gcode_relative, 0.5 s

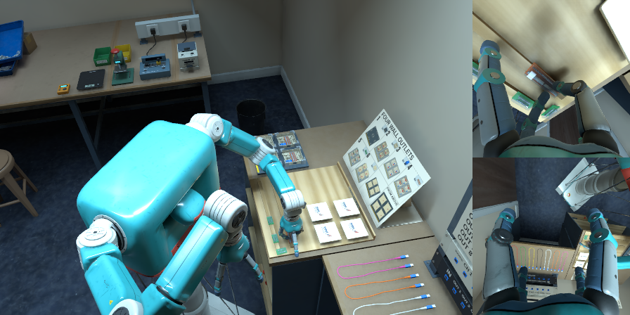R 382 -172 1314, 0 0 -100, 0 100 0, 126, tips 0 -73 123, 72 0 123, 0 72 123, -72 0 123. L 362 271 854, 1 -1 -100, 80 60 0, 11, tips 0 12 122, 89 0 114, 0 -13 122, -89 0 114. Base. Camera 682 -598 2170, -38 62 -69, 88 47 -7

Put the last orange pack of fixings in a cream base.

T2 G91 G1 X-6.7 Y9.9 Z26.3 A0.0 B0.0 C0.0 S0.0
T2 M100 (thumb) 0.0 -3.2 -1.9
T2 M100 (index) -8.8 0.0 4.7
T2 M100 (middle) 0.0 4.9 -2.9
T2 M100 (ring) 7.1 0.0 4.7
